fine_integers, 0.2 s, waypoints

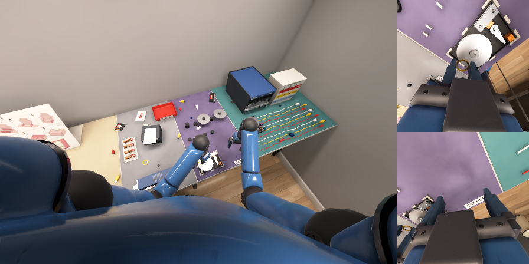R 491 -181 74, 0 1 -100, 8 -100 0, 94. L 371 36 65, 0 0 -100, -51 -86 0, 32. Base. Camera 99 9 821, 52 7 -85, 14 -99 0
49063,-18099,7370,-31339,-1288,-59,9400,37098,3593,6511,-30251,8335,15,3152,0,0,0

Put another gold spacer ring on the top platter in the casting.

49042,-18095,7302,-31332,-1289,-60,9400,37515,622,5011,-30365,8224,-36,2164,14,19,-6
